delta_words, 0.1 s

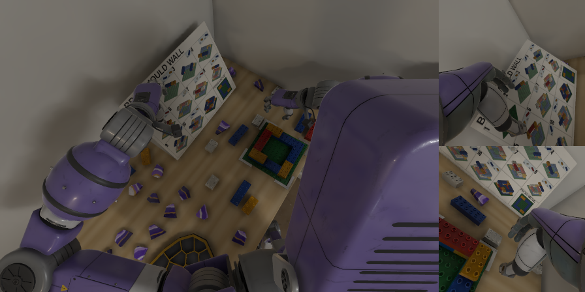R 199 671 384, 4 100 7, -82 0 58, 53, tips 15 13 124, 24 81 126, 6 81 125, -10 40 66. L -172 490 303, -3 97 26, 9 26 -96, 71, tips 15 -4 124, 24 -90 125, 6 -90 126, -10 -40 66. Base. Camera 769, -2 94 35, 100 2 0

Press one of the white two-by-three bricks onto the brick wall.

R right 3 away 12 tipaway 1 close 1t500500500i500499500m500499500r500500500 L right 0 open 1t500500500i500500500m500499500r500500500 B500500500
